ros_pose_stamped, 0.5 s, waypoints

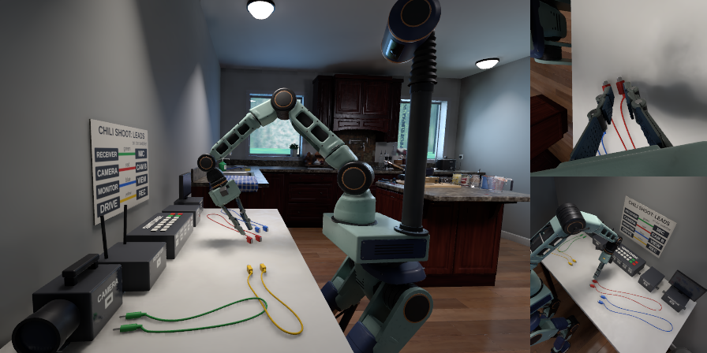R 389 -151 62, -49 3 -87, 82 36 -45, 21. Base. Camera 446 819 352, -13 -99 -10, -99 13 2
pose: {position: {x: 0.3894, y: -0.1510, z: 0.0623}, orientation: {x: -0.550, y: -0.795, z: 0.135, w: 0.218}}
gripper: {position: 0.0214}
base: {forward: 0.0000, left: 0.0000, turn_left: 0.000}

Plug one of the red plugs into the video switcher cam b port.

pose: {position: {x: 0.3922, y: -0.1513, z: 0.0346}, orientation: {x: -0.540, y: -0.803, z: 0.137, w: 0.211}}
base: {forward: -0.0002, left: 0.0001, turn_left: 0.000}
